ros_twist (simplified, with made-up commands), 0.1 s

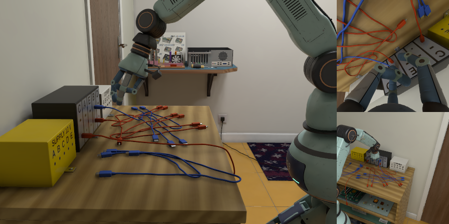R 573 -31 931, 38 17 -91, 81 41 42, 32, tips 0 28 102, 18 10 146, -20 11 146. Base. Camera 405 944 1160, 2 -96 -26, -100 -2 -1

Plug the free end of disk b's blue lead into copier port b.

twist: {linear: {x: -0.101, y: 0.042, z: -0.032}, angular: {x: -0.34, y: 0.21, z: 1.18}}
gripper: {position: 0.032}
thumb: {thumb_x: 0.000, thumb_y: 0.000, thumb_z: 0.000}
index: {index_x: 0.000, index_y: 0.000, index_z: 0.000}
middle: {middle_x: 0.000, middle_y: 0.000, middle_z: 0.000}
cmd_vel: {linear: {x: 0.000, y: 0.000}, angular: {z: 0.00}}
